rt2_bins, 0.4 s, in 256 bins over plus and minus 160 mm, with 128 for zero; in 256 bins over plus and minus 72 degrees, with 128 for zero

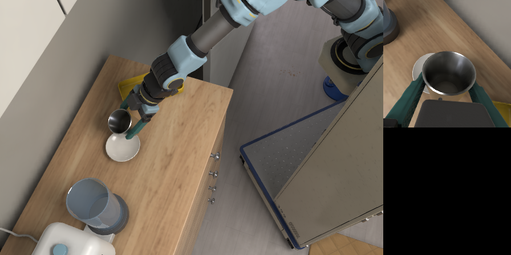R 881 -218 99, 61 -7 -79, 1 -99 10, 65. Camera 866 265 992, -15 -40 -91, -90 43 -3

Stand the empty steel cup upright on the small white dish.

0 149 143 117 138 99 119 78
